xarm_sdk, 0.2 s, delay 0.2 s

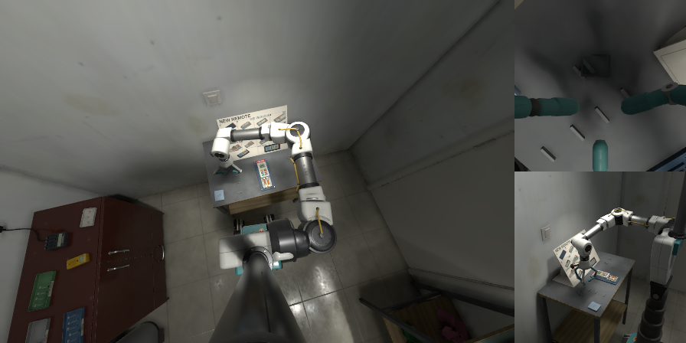R 460 106 62, 0 0 -100, 46 -89 0, 44, tips 0 -29 167, 25 14 167, -24 14 168. Base. Camera 50 -12 1069, 36 -5 -93, -14 -99 0
arm.set_servo_cartesian([460.1, 106.5, 61.6, -179.9, 0.1, 27.5])
arm.set_gripper_position(216)
arm.move_thumb(0.0, -28.8, 167.4)
arm.move_index(25.0, 14.3, 167.3)
arm.move_middle(-24.4, 14.1, 167.8)
base.move(0.0, 0.0, 0.0)

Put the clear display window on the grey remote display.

arm.set_servo_cartesian([461.2, 139.1, 61.6, -180.1, 0.1, 53.0])
arm.set_gripper_position(217)
arm.move_thumb(0.0, -29.0, 167.6)
arm.move_index(24.8, 14.3, 167.7)
arm.move_middle(-24.6, 14.3, 167.9)
base.move(0.0, 0.1, 0.0)
